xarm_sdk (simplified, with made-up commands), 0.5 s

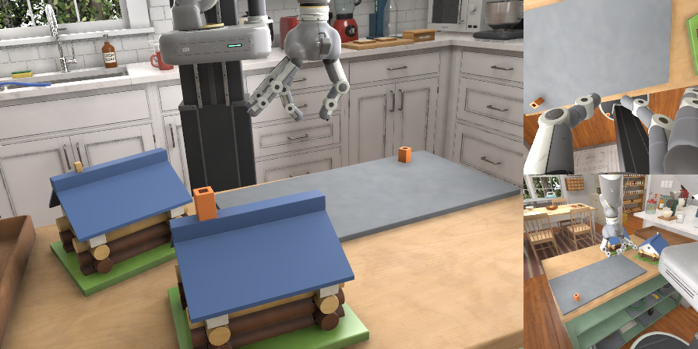R 430 251 189, 0 -6 -100, 7 -100 6, 34, tips 0 -30 176, 30 123 159, 0 28 178, -30 124 157. Base. Camera 1346 147 410, -93 -1 -36, 2 100 -7
arm.set_servo_cartesian([429.9, 251.2, 188.6, 176.7, -0.1, 4.1])
arm.set_gripper_position(190)
arm.move_thumb(0.0, -29.8, 176.2)
arm.move_index(30.3, 122.6, 158.9)
arm.move_middle(0.0, 27.6, 178.0)
arm.move_ring(-30.3, 124.4, 157.1)
base.move(0.0, 0.0, 0.0)

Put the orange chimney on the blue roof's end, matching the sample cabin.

arm.set_servo_cartesian([374.0, 363.2, 169.8, 176.9, 0.2, 21.3])
arm.set_gripper_position(191)
arm.move_thumb(0.0, -29.7, 176.3)
arm.move_index(30.3, 125.2, 156.2)
arm.move_middle(0.0, 27.8, 177.9)
arm.move_ring(-30.3, 124.3, 157.3)
base.move(0.2, 0.0, 0.0)
